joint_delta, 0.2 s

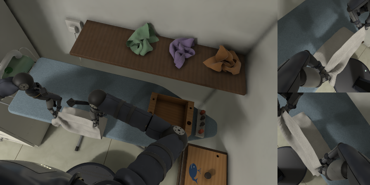R joints 54 31 -81 111 58 -84 60, 365 -48 978, -55 -9 -83, 78 31 -54, 0, tips 16 42 124, 26 49 125, 7 49 126, -10 43 56, -22 42 51. L joints 31 50 -54 112 69 -74 33, 363 152 967, -61 -16 -78, -75 41 51, 0, tips 17 -42 125, 18 -53 126, 6 -44 123, -10 -43 56, -22 -41 51. Torso joints 868. Base. Camera 120 -253 1833, 47 5 -88, 22 -97 7

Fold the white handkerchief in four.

R502488502455517505471501t501524489i494488495m498487492r499500500l501499501 L516477495458511485479501t500475489i502517494m499507496r500500500l500500500 B500500500
